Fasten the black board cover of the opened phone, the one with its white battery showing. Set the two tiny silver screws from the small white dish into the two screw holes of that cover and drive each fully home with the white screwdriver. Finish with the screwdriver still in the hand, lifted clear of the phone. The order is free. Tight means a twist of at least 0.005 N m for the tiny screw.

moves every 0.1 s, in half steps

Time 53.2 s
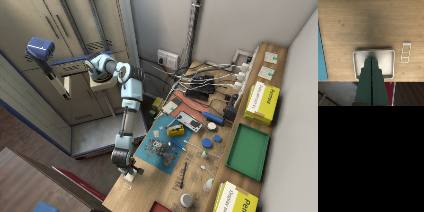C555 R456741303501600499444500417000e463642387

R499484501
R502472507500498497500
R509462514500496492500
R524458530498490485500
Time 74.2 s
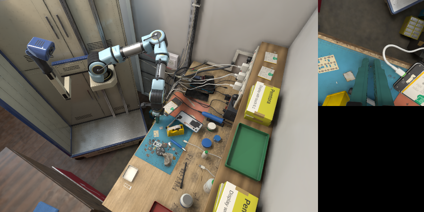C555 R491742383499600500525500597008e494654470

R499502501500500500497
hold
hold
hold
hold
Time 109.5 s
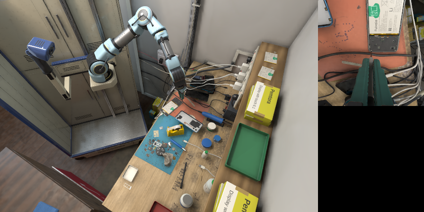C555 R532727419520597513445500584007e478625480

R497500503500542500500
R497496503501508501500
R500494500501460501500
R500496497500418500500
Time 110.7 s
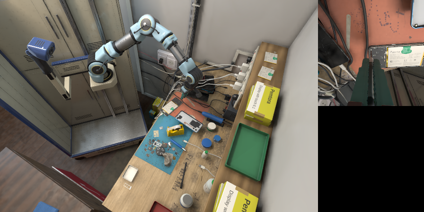C555 R533726419485597518423500436007e483627463

R502500504500398500500
R502500504500398500500
R500500506500398500500e498502523
R498500506500398500500e500510548
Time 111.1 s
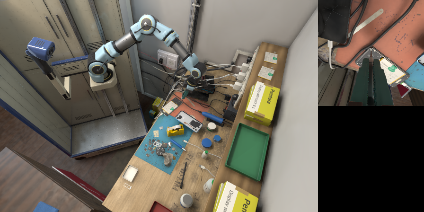C555 R534726420477597502490500400007e483627466

R498500506500398500500
R498500506500406500500
R499498504500442500500
R499500501500480500500
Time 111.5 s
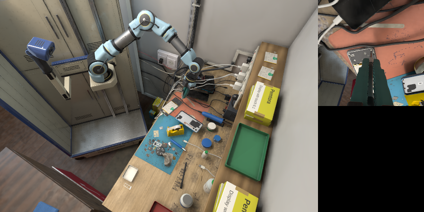C555 R534726420479597489544500410007e480625472

hold
R499500501
hold
R499502501500500500500
R497506500
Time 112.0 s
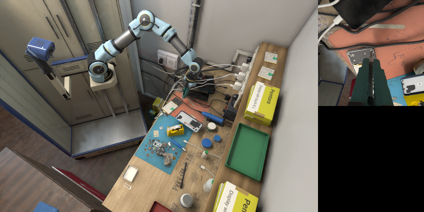C555 R534726420479597489544500410007e480625472

R497506500
R497506500500506500500
R497506500500530500500
R497504497500554500500
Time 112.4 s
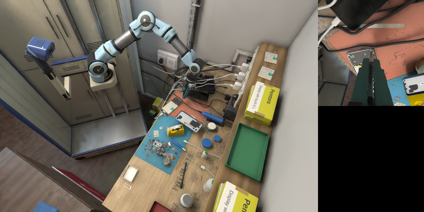C555 R534727420478597492535500406007e481626472

R497504497499566499500
R497506497499570499500
R497506497499570499500
R497504497499568499500
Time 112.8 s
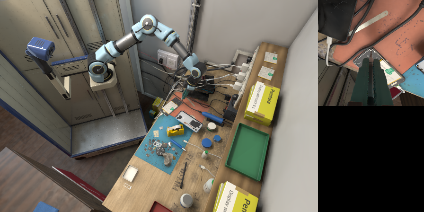C555 R534727419477597504485500401007e484630469

R497504497499568499500
R496504499499570499500
R496504499499570499500
R496504499500570500500
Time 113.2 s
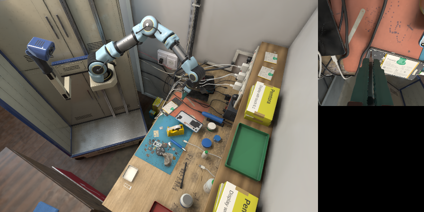C555 R534727419482597515438500422007e485631467

R496504499500570500500
R496504499497568500500
R494504500497568500500
R494504500499570499500
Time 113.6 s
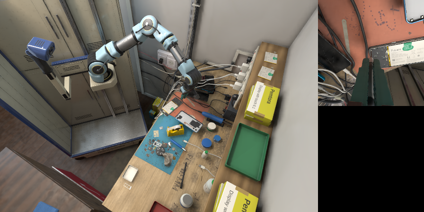C555 R533727418491597522407500463007e485630468

R494504500499570499500
R494504500499570501500
R494504500499568501500
R493504502497568500500e496504529
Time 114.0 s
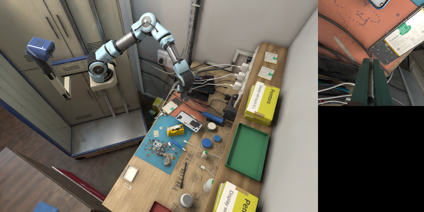C555 R533727418503597524401500514007e483629471

R495504503497570500500
R495504503499570501500
R495504503500570500500
R495504503500570500500
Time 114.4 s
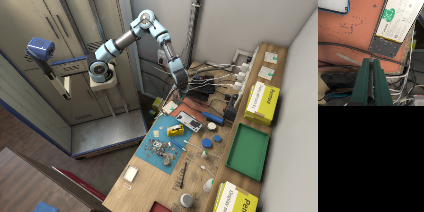C555 R532727419515597519422500562007e481628478

R495504503499568501500e483482519
R496504504499564501500e478472510
R496500504500540500500
R497496503500506500500
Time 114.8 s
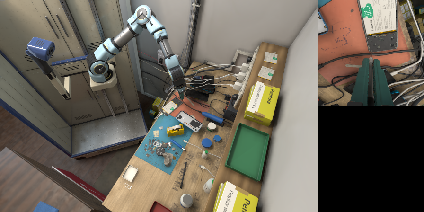C555 R532727419521597511455500589007e477624481

R499494501500460500500
R500496500501418501500
R501498499501400501500
R501500499500398500500
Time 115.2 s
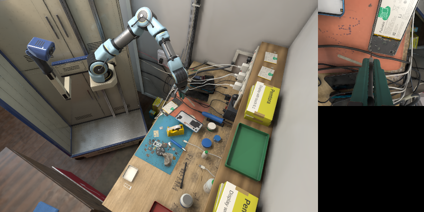C555 R532726419512597520417499555007e479624473

R501500499501398499500
R503500500503398500500
R501500501500398500500
R501500501500398500500
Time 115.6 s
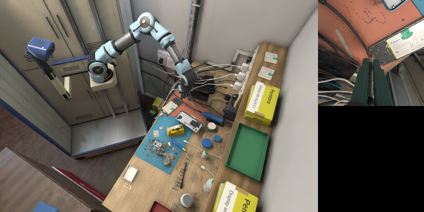C555 R533726419495597523402500480007e482626465

R503500503500398500500
R502500504500398500500
R502500504500398500500
R502500504500400500500
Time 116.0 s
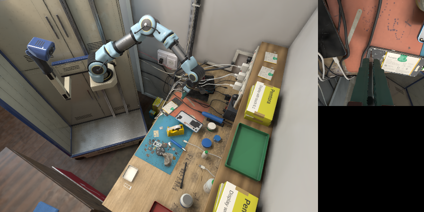C555 R534726419480597513445500417007e483628464

R500500506500398500500
R498500506500398500500e497504540
R498500506500398500500e494504551
R498500506501406501500e490500547
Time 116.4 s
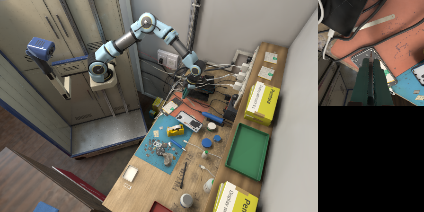C555 R534726420477597495519500402007e482627472

R497498503500442500500
R497500503500480500500
hold
R499500501500500500500
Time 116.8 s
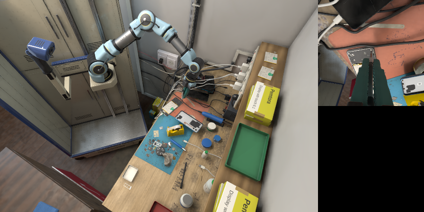C555 R534726420479597490544500410007e481627475

hold
R499502501
R497506503
R496508502
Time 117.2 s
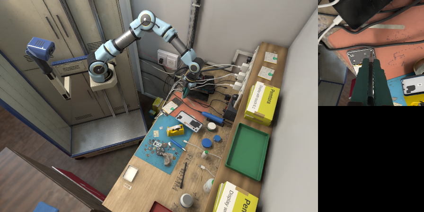C555 R534727420479597490544500410007e481627475

R497506500501504499500
R499504499501528499500
R497504497499556499500
R497504497499568499500
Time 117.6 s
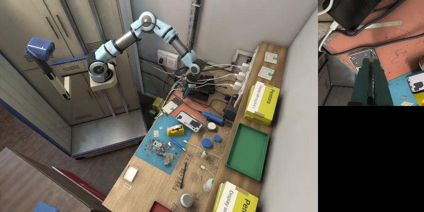C555 R534727420478597495524500403007e482629474

R497504497500570500500
R497504497500568500500
R497504497499568499500
R497504497497570500500
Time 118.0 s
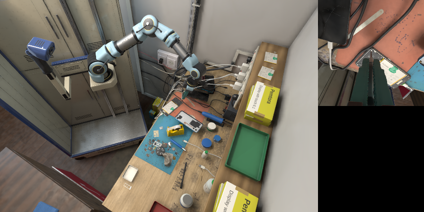C555 R534727419478597507473500404007e485632471

R497504497497570500500
R494504498499570499500
R494504498499570499500
R494504498500570500500
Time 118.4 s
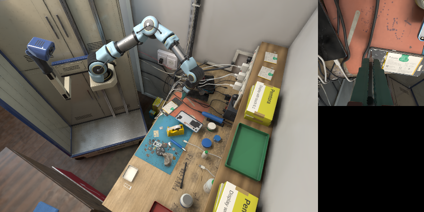C555 R534727419484597517428500430007e486633470

R496504499500570500500
R494504500497568500500
R494504500497568500500
R494504500499570501500
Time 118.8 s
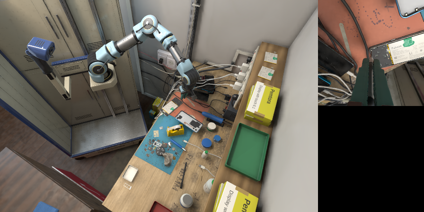C555 R533727419495597522403501475007e485632471

R494504500499570501500
R494504500499570501500
R493504502500570500500
R493504502499570499500
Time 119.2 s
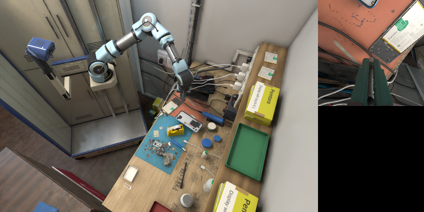C555 R533727418507597523404500528007e483631474

R495504503497568500500
R495504503499568501500
R495504503500570500500e490498526
R495504503500570500500e479474511
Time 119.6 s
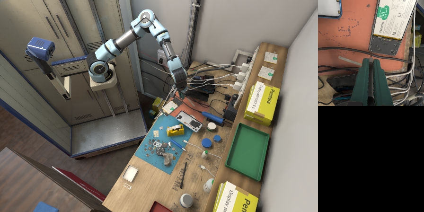C555 R532727419517597516430500572007e481629481

R495504503499564501500e473460497
R496500504501540501500
R497496503501508501500
R500494500500460500500
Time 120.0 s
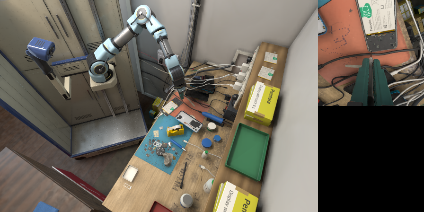C555 R532727419520597511454499589007e477624481

R501496499500418500500
R500498497500400500500
R501500499501398501500
R503500500501398501500
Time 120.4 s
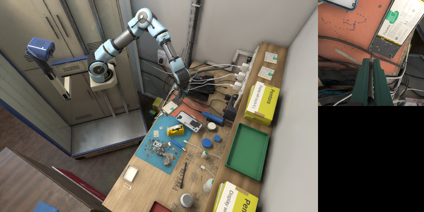C555 R532726419508597521408499538007e480624470

R501500501500398500500
R501498501501398499500
R501500501501398499500
R501502501500400500500
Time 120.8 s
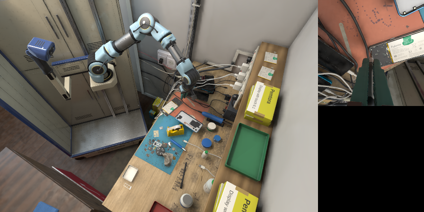C555 R533726419491597521408500461007e482626464

R502500504500398500500
R502500504500398500500
R502500504500398500500
R500500506500398500500e497498519
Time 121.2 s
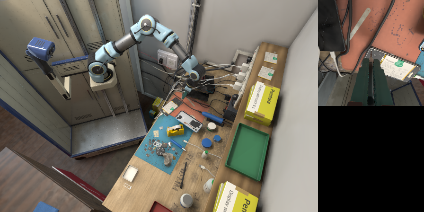C555 R534726419479597509462500408007e483627464

R498500506500398500500e498508544
R496500507500398500500
R498500506500406500500
R499498501500442500500
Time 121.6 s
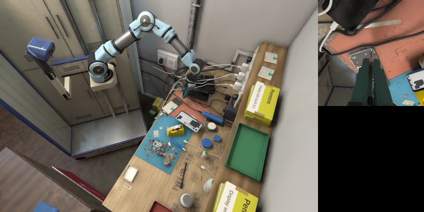C555 R534726420479597492536500407007e480625472

R499500501500480500500
hold
hold
R497502503
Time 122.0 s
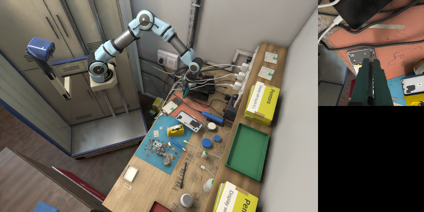C555 R534726420480597490544500410007e480624472

R497506503
R497508500
R497506500500504500500
R497504497500528500500
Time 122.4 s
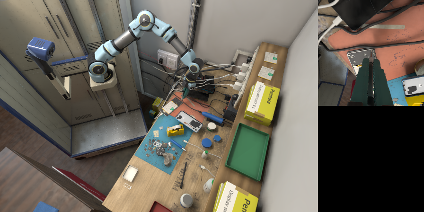C555 R534727420479597491541500409007e480625472

R497504497500556500500
R498504496499568499500
R498504496499568499500
R497504497499568499500
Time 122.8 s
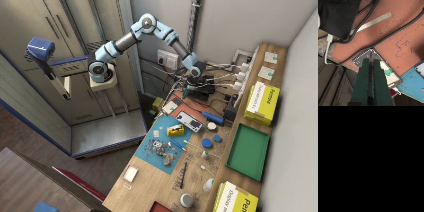C555 R534727420477597502492500400007e483629470

R497504497499570499500
R497504497499570499500
R497504497500570500500
R496504499500570500500
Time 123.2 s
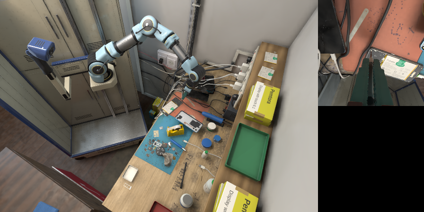C555 R534727419481597514443501418007e485631468

R494504498497570500500
R496504499497568500500
R496504499497568500500
R494504500499570499500
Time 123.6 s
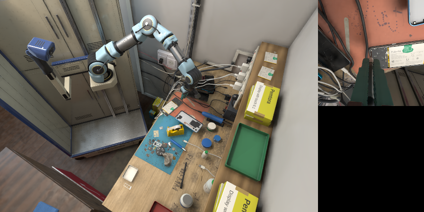C555 R533727419490597520410500457007e484630468

R494504500499570499500
R494504500499570501500
R494504500499568501500
R494504500500568500500
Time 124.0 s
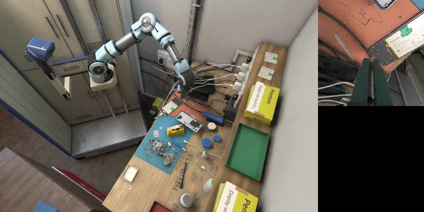C555 R533727418502597523400500508007e483629470

R494504500499570501500
R493504502499570501500
R493504502497570500500e495504536
R495504503499570501500
